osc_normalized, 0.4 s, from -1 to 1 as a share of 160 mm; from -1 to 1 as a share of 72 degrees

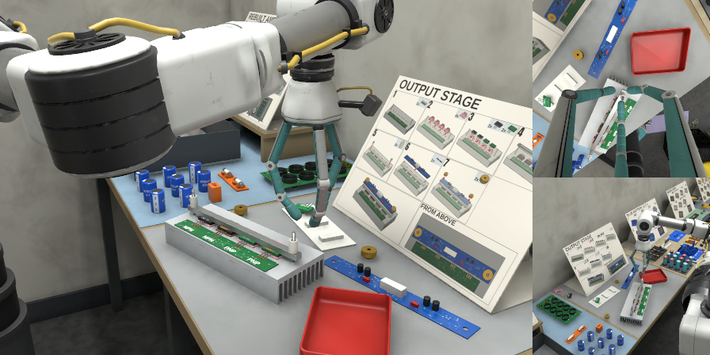R 417 -467 908, 2 -1 -100, -100 -9 -1, 25, tips 0 -20 199, 16 10 199, -16 10 200. Base. Camera -59 -1003 1246, 55 75 -36, 80 -59 0

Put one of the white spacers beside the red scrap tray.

[-0.054, 0.061, -0.060, -0.001, 0.001, 0.000, 0.70, 0.000, 0.000, 0.000, 0.000, 0.000, 0.000, 0.000, 0.000, 0.000, 0.000, 0.000, 0.000]
